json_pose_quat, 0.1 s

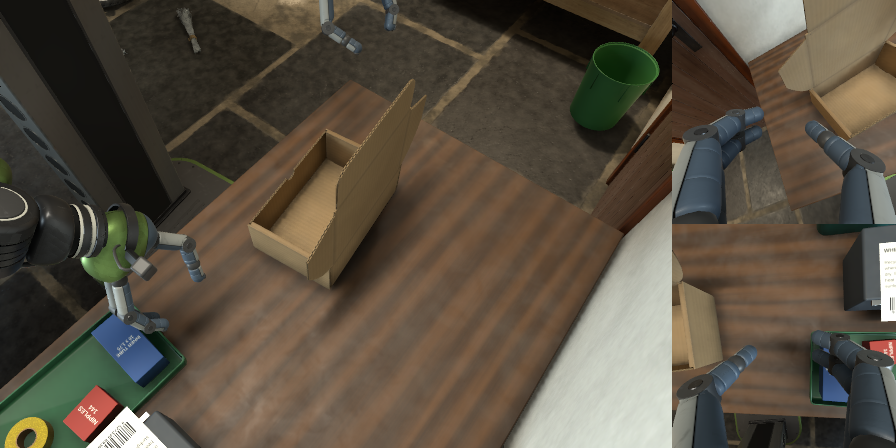R 484 -273 136, 41 4 -91, -6 -100 -7, 60, tips 0 -39 146, 12 38 147, -12 39 147. L 498 219 236, 75 -15 -65, -48 -79 -37, 46, tips 0 32 145, 12 -30 146, -12 -32 146. Base. Camera 799 -376 745, -27 44 -86, 85 53 1
{"right": {"position": [0.484, -0.273, 0.136], "rotation": [0.026, -0.977, 0.037, -0.209], "gripper": 0.060, "thumb": [0.000, -0.039, 0.146], "index": [0.012, 0.038, 0.147], "middle": [-0.012, 0.039, 0.147]}, "left": {"position": [0.498, 0.219, 0.236], "rotation": [0.066, -0.851, 0.314, -0.415], "gripper": 0.046, "thumb": [0.000, 0.032, 0.145], "index": [0.012, -0.030, 0.146], "middle": [-0.012, -0.032, 0.146]}, "base": [0.000, 0.000, 0.000]}

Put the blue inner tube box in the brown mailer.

{"right": {"position": [0.452, -0.316, 0.125], "rotation": [0.032, -0.982, 0.057, -0.176], "gripper": 0.063, "thumb": [0.000, -0.041, 0.146], "index": [0.012, 0.040, 0.147]}, "left": {"position": [0.491, 0.226, 0.241], "rotation": [0.072, -0.839, 0.336, -0.422], "gripper": 0.038, "thumb": [0.000, 0.027, 0.145], "index": [0.012, -0.027, 0.147], "middle": [-0.012, -0.027, 0.147]}}
